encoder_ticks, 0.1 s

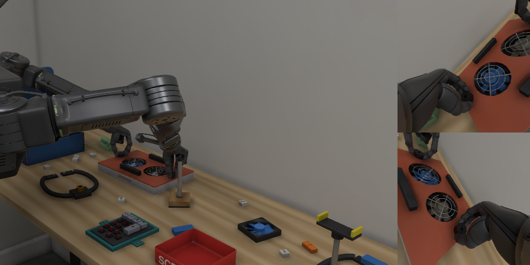R joints 99 22 -124 88 71 -30 47, 588 -29 43, -1 -1 -100, 82 58 -1, 19, tips 13 23 104, 20 55 105, 6 55 105, -8 34 49, -18 34 44. L joints 88 52 -108 110 44 -59 78, 544 205 44, -1 0 -100, -100 -4 1, 19, tips 11 -24 104, 20 -55 105, 5 -55 105, -8 -34 49, -18 -34 44. Torso joints 671. Base. Camera -202 -1167 629, 59 75 -31, 79 -61 3
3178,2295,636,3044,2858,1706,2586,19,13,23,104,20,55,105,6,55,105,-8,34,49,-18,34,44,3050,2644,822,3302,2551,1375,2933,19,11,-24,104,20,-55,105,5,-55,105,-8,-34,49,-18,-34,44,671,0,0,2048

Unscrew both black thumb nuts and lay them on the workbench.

3094,2332,754,2952,3206,1694,1943,4,14,37,100,19,47,103,5,47,102,-8,35,48,-18,35,43,3051,2542,821,3267,2568,1136,3254,4,16,-38,100,19,-47,104,5,-48,103,-8,-35,48,-18,-34,44,671,0,0,2048
